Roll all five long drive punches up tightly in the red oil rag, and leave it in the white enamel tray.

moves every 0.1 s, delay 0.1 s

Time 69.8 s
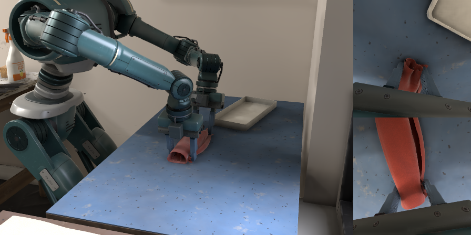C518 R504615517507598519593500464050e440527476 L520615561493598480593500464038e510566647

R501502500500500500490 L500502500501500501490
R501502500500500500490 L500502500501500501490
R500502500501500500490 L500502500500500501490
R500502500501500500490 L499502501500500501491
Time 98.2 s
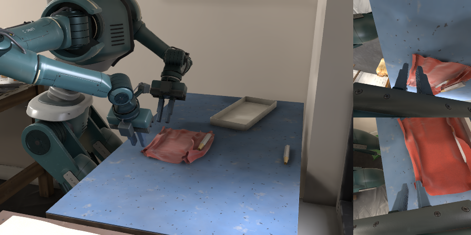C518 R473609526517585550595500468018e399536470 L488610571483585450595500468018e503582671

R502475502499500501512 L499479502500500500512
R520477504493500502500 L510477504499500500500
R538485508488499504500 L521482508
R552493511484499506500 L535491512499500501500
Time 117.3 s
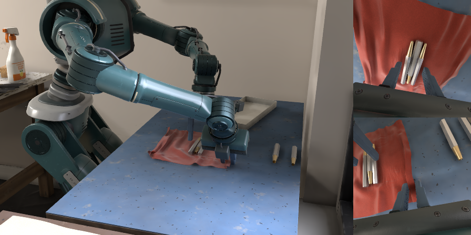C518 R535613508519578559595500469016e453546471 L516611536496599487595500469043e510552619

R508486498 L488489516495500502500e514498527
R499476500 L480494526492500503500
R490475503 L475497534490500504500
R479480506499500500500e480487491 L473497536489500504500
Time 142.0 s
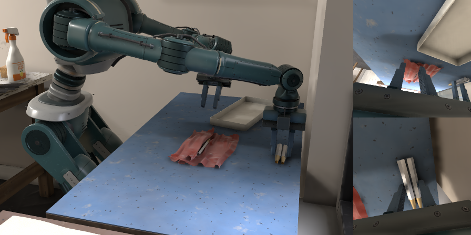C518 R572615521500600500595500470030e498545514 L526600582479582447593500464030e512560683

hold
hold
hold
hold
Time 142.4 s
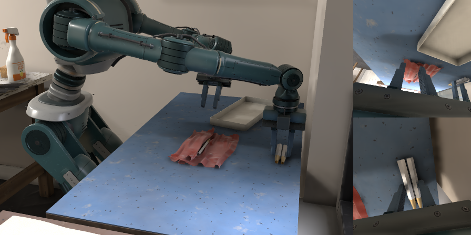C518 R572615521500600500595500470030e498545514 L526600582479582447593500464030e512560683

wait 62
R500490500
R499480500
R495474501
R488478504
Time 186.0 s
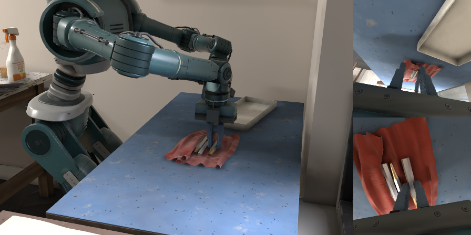C518 R527614532501600500594499466015e474540481 L526600582479582447593500464030e512560683

R500500500500500501504
R500497500
R500493500
R500486500
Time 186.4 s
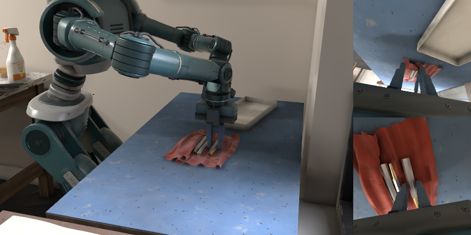C518 R527614532500600500594500466019e474540482 L526600582479582447593500464030e512560683

R498480500501500499511 L499501498
R490480497504500498500 L494502490502500499500
R481486493508501497500 L487504480504500499500
R469492488512501496500 L482505472506500498500
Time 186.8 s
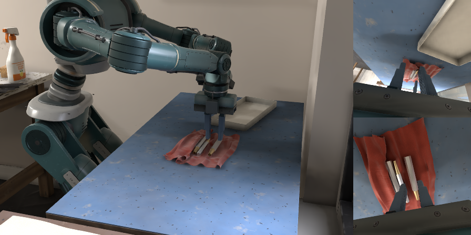C518 R525607532501600502594500467029e471537479 L525601580480583448593500464030e513560681

R460497486516501494500 L481506470506500498500
R456499485518501494500 L481506470506500498500
R457499485517501494500 L481506471506500498500e507495465
R461500486515501494500 L483505474506500498500
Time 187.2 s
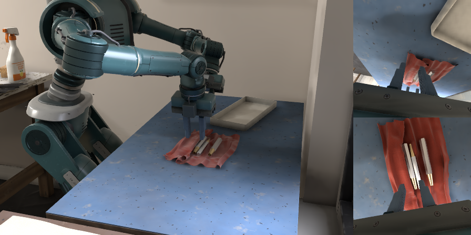C518 R510604526509597523594500465030e447538468 L517603568482587455593500464030e516560668

R468500489512500495500 L487504479504500498500
R482500494507500498500 L493502489502500499500
hold
L500500500
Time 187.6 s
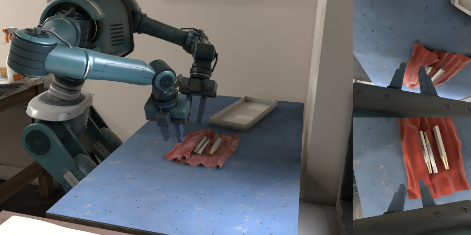C518 R497604521516591539593499464030e424536465 L512605560485591461593500464030e518559657

hold
hold
hold
R500509500500500500477 L503509499500500500477
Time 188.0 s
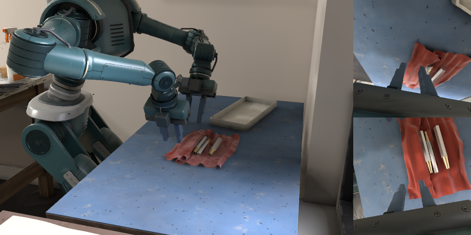C518 R497604521515591540593500464030e424536465 L512605560485591461593500464030e518559657

R501517499 L505517498
R501520499 L505520498
R500517500 L503518499
R499514500 L501516500
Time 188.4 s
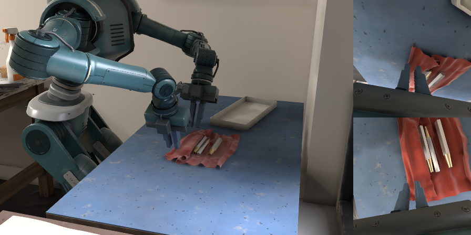C518 R498610521515590540593500464008e426537465 L513610559484591461593500464007e517561656

R498512501 L498513501
R491507503 L490508504
R484503506 L482503508
R478501508 L476502510
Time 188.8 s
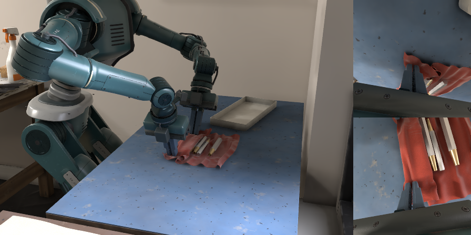C518 R496615522515590540593500464004e426538465 L512615559485590460593500464004e516564657

R477500509 L474502510
R476500509 L474502511
R477500509 L474502511
R478500508 L474502511e499501507
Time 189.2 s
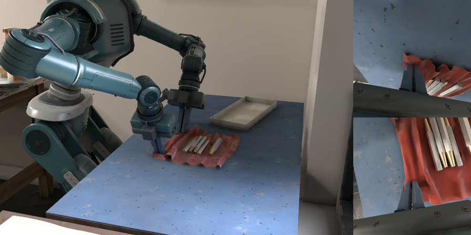C518 R487615525516590540593500464004e420536466 L502615563485590460593499464004e515566661

R481499508 L477500510
R488490505 L486492507
R497481502500500501540 L499483505500500501527
R508479503497499501500 L514479509498500501500
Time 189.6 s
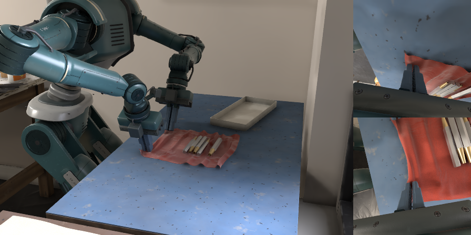C518 R479613528515591539593500464004e414534466 L494614567485591460593500464004e515566663

R518484507493499503500 L526482514496500501500
R530491512488499505500 L535486518495500502500
R539496515484500506500e580510500 L540488519494500502500
R544497517483499506500 L542488521494500502500
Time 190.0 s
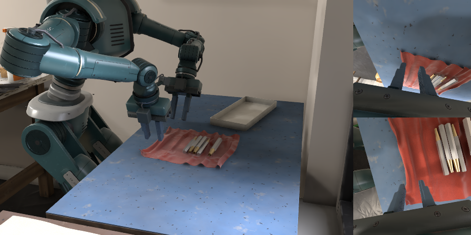C518 R486606531511595531594500465034e425537465 L503607572483588456593500464031e515562672

R544496516483499506500 L540488521494500502500
R538498515484499506500 L536489518494500502500
R531498512487499505500 L529491514495500502500
R517499507493500502500 L517495509
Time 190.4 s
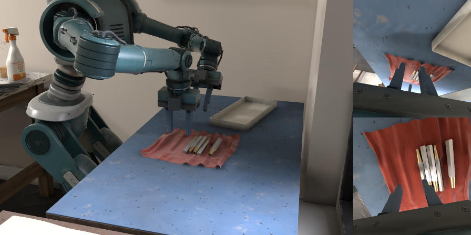C518 R503605538502600507594500466044e460538473 L519602581480583449593500464031e513560683

R506499503
hold
R500500500
hold
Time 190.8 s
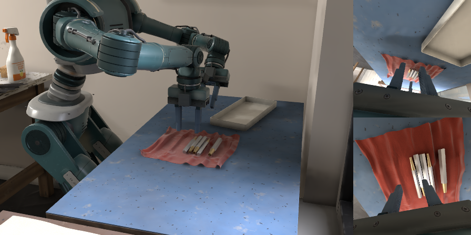C518 R508605539500600500594500466044e467538477 L523600583479582447593500464031e512559684

hold
R499501500
L499500499
hold
hold
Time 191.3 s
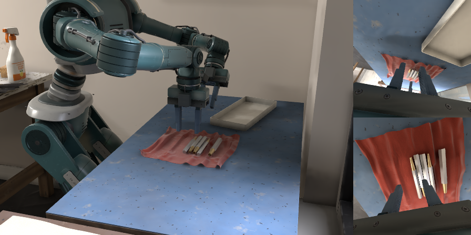C518 R508605540501600501594500466044e467538476 L523600583479582447593500464031e512559684

hold
R500507499
R500513499
R500515500
R500513501
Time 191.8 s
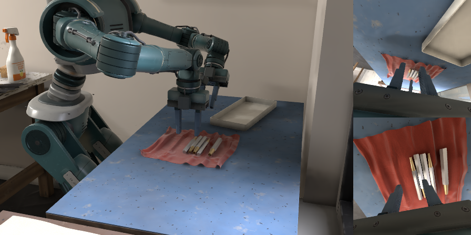C518 R508608539500600501594500466044e467539477 L523600583479582447593500464031e512560684

R499511500
R499508500
R496504502
R493501503
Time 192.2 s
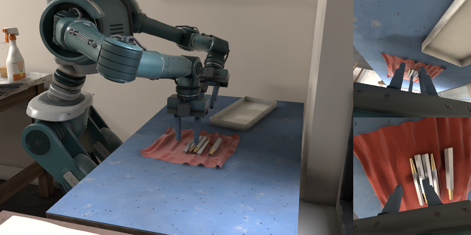C518 R507612539500600501594500466044e467542477 L523600583479582447593500464031e512560684

R489501504
R488501505500500501500
R489497504
R492494503
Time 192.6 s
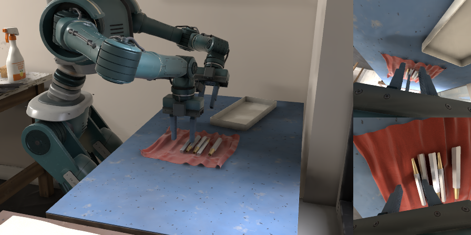C518 R504612541501600500594499466044e467542477 L523600583479582447593500464031e512560684

hold
R499498501
hold
hold
hold
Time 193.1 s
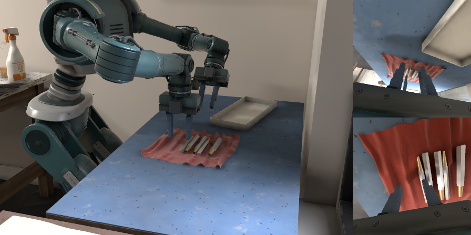C518 R502611542500600500594500466044e466541476 L523600583479582447593500464031e512560684

hold
R501499500
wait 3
R508500497
R515500494e504495502
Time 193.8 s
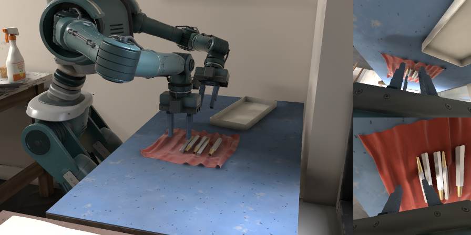C518 R502610542500600500594500466044e466541476 L523600583479582447593500464031e512559684

R515501494
R509503496
R504506498
R501507500
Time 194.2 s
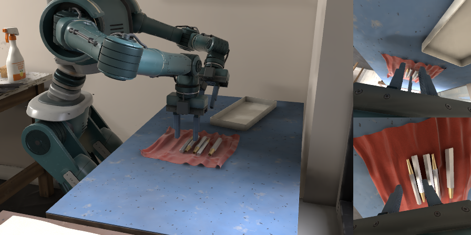C518 R507611540500600500594500466044e468540477 L523600583479582447593500464031e512559684

R499507501
R498506501
R496504501
R495502502
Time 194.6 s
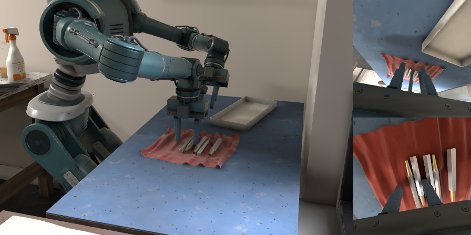C518 R507614540500600500594500466044e468542477 L523600583479582447593500464031e512559684

R494500502
R493500502
R494500502
hold
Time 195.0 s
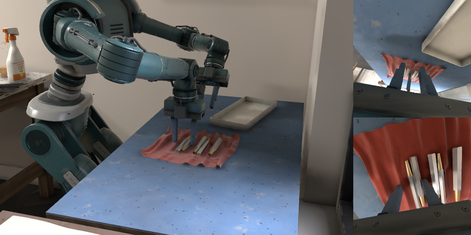C518 R505614541500600500594500466044e467542477 L523600583479582447593500464031e512559684

R500498500
R502495499500500500528
R503488499
R505482499
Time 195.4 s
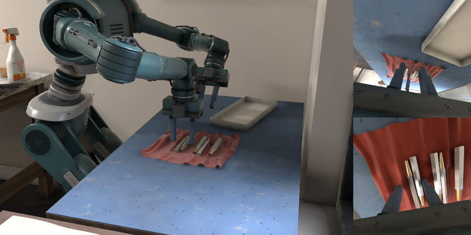C518 R504613541500600500594500466050e467542477 L523600583479582447593500464031e512559684

R512485496
R521491491
R528496489
R531499488
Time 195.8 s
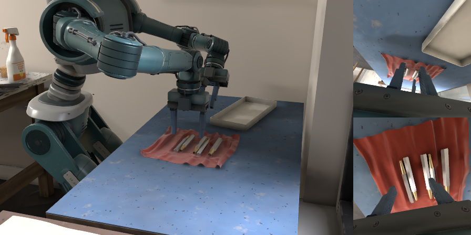C518 R509607539500600500594500466072e468539477 L523600583479582447593500464031e512559684

R529501489
R524501490
R514500494
hold
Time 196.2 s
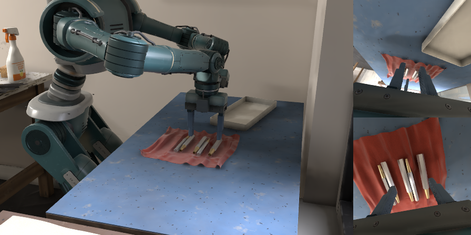C518 R521607535500600501594501466072e471539479 L523600583479582447593500464031e512559684

hold
hold
R500508500
R500515500
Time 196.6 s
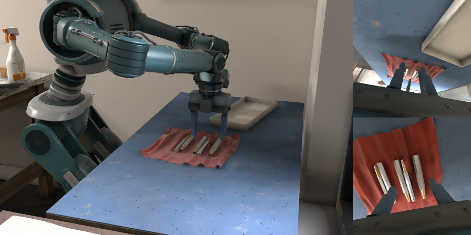C518 R522607534500600501594500466072e471539479 L523600583479582447593500464031e512559684

R499518500
R499515500500500500496
R498509501
R497503501500500500491
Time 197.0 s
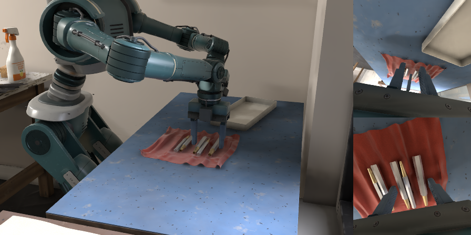C518 R522614534500600501594500466068e472542480 L523600583479582447593500464031e512559684

R496500501e500497500
R496500501500500500491
R497500502
R497500502
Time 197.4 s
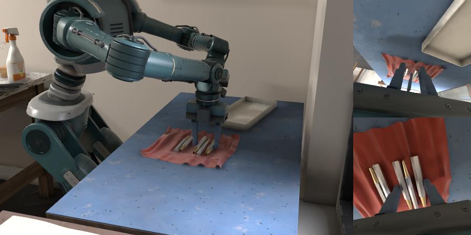C518 R520614535500600501594500466051e471542480 L523600583479582447593500464031e512559684

hold
hold
hold
R500500500500500500491
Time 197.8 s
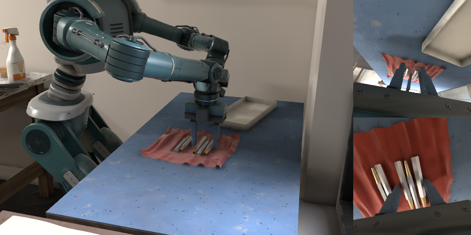C518 R520614535500600501594500466051e471542480 L523600583479582447593500464031e512559684

hold
hold
hold
hold
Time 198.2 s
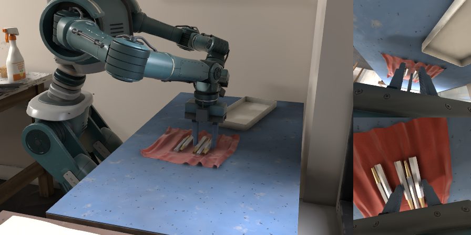C518 R520614535500600501594500466043e471542480 L523600583479582447593500464031e512559684

hold
R500500500500500500505
R500499500
R500496500
R500493500 L501501498500500500508
R500485499 L508502488
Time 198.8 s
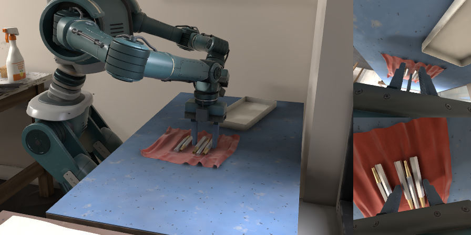C518 R520614535500600501594500466048e471541480 L523600583479582447593500464031e512559684

R502480495502500499490 L516503476
R506482481511500496500 L521504468
R510489467520501492500 L522505465
R513495456526501490500 L522505464
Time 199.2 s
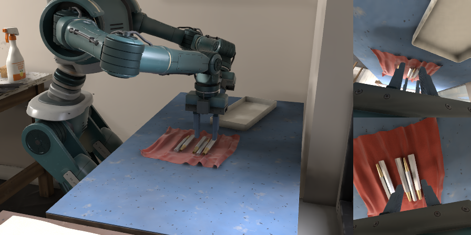C518 R521607532502600507594500467038e466539476 L529602574479582447593501464036e515560675

R515497452529501490500 L523505464
R514498455526501490500 L524505465500499499500
R512498461522501491500 L523505465
R507498478513500494500 L521504468
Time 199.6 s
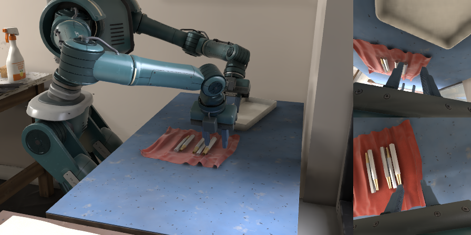C518 R527605513516588544594501465038e447541468 L538604559479582447593501464039e517560657

L517504474
R500500501 L510502485
hold
R500500501500500500500
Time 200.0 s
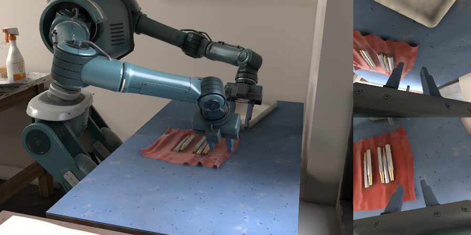C518 R529604507521582554594500465038e445542468 L545605548479582447593501464039e517559642

R500500501
hold
hold
R502509499500500500494 L501509500500500500494e500501499
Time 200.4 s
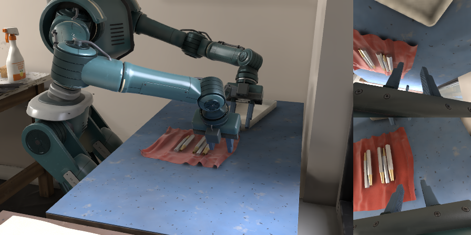C518 R529604508521582554594500465038e445542468 L545605548479582447593500464039e517559642

R505517498 L502518499e497505497
R504519498 L502520499e496507496
R502515499 L500516500e497507497
R500514500 L500514501e497506498
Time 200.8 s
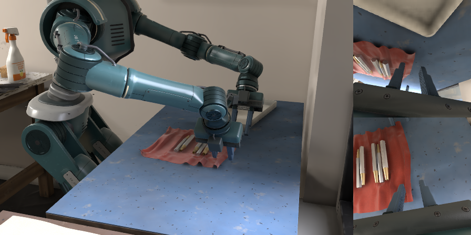C518 R530610507521582554594500465032e447544469 L546611548479582447593500464033e516560641

R500512500 L499513500
R497508501 L496508501
R492503503500500500468 L492504503500500500468
R489502504 L490504504
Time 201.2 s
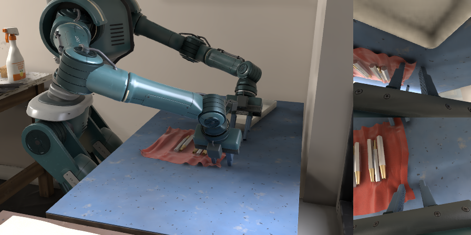C518 R530614508521581554594499465030e447546469 L545614548479582446593500464032e515562641

R490502504 L490504505
R494502502
hold
L500504501
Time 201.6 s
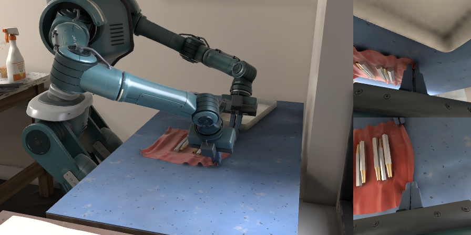C518 R526614509521581554594499465000e444545468 L541614549479582446593500464002e515564644

hold
hold
hold
R500498500499500501514
R501494499499500501532
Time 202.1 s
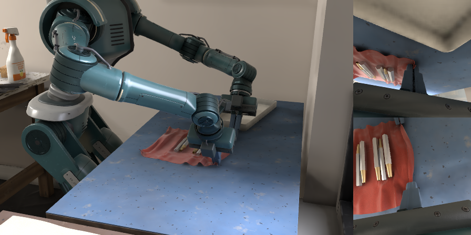C518 R526614509521581554594500465000e444545468 L541614549479582446593500464002e515564645

R502490499500500500500
R502489499
R501493500
hold
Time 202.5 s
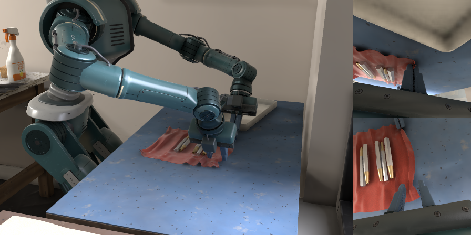C518 R527610508521582554594500465032e444544468 L541614549479582446593500464002e515564645

hold
hold
R500506500
R499512500
R499512500
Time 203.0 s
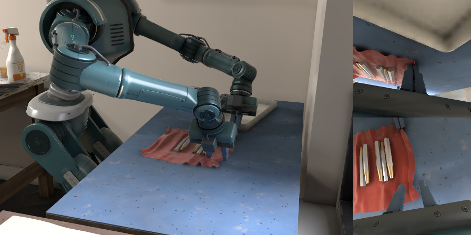C518 R527611508521582554594500465032e444544468 L541614549479582446593500464002e515564645

R499508501
R497504502
R493502503500500500468
R490501503
